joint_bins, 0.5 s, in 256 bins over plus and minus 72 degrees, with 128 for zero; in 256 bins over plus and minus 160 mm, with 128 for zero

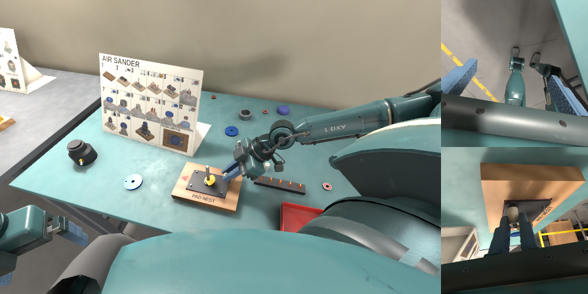R joints 69 80 -103 125 -91 28 -32, 357 -211 58, 26 59 -76, -91 41 1, 15. L joints 102 58 -107 135 -90 81 -104, 318 201 154, -1 0 -100, 0 -100 0, 110. Torso joints 465. Base. Head -30 48. Camera 97 -39 531, 58 -33 -74, -50 -87 0

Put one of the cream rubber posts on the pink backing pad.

128 128 128 128 128 128 128 60 128 128 128 128 128 128 128 255 128 128 128 128 128 128
